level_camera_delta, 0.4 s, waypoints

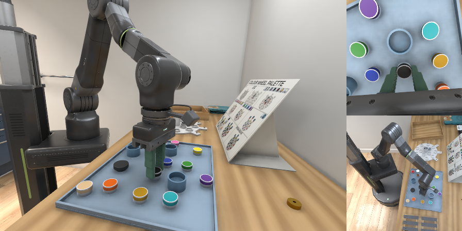R -34 216 349, 0 100 0, -47 0 -88, 29. Camera 249, 1 22 97, 100 -5 0

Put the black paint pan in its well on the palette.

R500473500500500500471
